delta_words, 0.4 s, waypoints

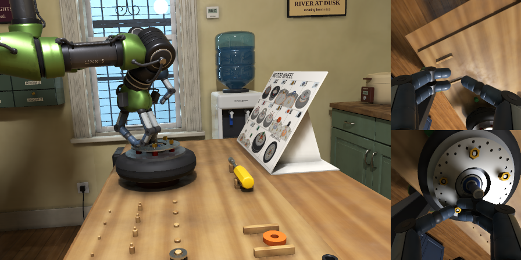R -148 176 768, 0 100 0, 86 0 -50, 3, tips 0 -10 130, 12 10 131, -12 10 131. L -138 115 1154, 0 100 0, 91 0 -41, 16, tips 0 17 129, 12 -16 131, -12 -15 131. Base. Camera 284, -1 18 98, 100 4 0

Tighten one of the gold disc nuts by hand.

R down 4 near 1 cw 2 close 3t500505497i500496498m500496498 L open 1t500500500i500500500m500500500 B500500500
